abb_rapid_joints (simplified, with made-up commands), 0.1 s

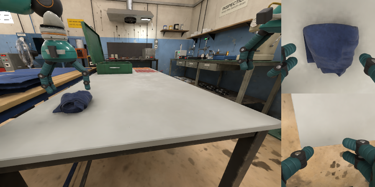R joints 94 98 -57 118 95 -82 35, 480 -339 146, 18 1 -98, 97 18 18, 44, tips 0 -31 146, 12 30 146, -12 30 147. L joints 97 74 -65 105 -92 87 -24, 531 252 74, 6 1 -100, 22 -97 0, 97, tips 0 58 146, 12 -56 147, -12 -57 147. Torso joints 371. Base. Head 0 20. Camera 187 0 174, 94 0 -34, 0 -100 0
T_ROB_R: MoveAbsJ [93.9,97.9,-57.4,117.8,95.4,-82.3,35.4], v10, fine, tool0;
T_ROB_R: g_MoveTo 43.8;
T_ROB_R: Set_thumb [0.0,-31.0,145.6];
T_ROB_R: Set_index [11.5,29.8,146.5];
T_ROB_R: Set_middle [-11.5,30.1,146.8];
T_ROB_L: MoveAbsJ [97.1,74.2,-64.8,104.5,-92.2,87.0,-23.8], v10, fine, tool0;
T_ROB_L: g_MoveTo 97.1;
T_ROB_L: Set_thumb [0.0,57.7,145.9];
T_ROB_L: Set_index [11.5,-56.5,146.9];
T_ROB_L: Set_middle [-11.5,-56.5,147.0];
Set_torso [371.4];
Set_base [0.0,0.0,0.0];
Set_head [0.0,20.0];

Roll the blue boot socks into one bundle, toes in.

T_ROB_R: g_MoveTo 44.2;
T_ROB_R: Set_thumb [0.0,-31.3,145.5];
T_ROB_R: Set_index [11.5,30.3,146.4];
T_ROB_R: Set_middle [-11.5,30.2,146.7];
T_ROB_L: MoveAbsJ [96.0,74.4,-65.0,106.4,-94.7,85.0,-21.2], v80, fine, tool0;
T_ROB_L: g_MoveTo 105.0;
T_ROB_L: Set_thumb [0.0,62.7,145.9];
T_ROB_L: Set_index [11.5,-61.5,146.9];
T_ROB_L: Set_middle [-11.5,-61.5,147.0];
Set_base [0.1,-0.2,0.0];
Set_head [0.1,20.0];
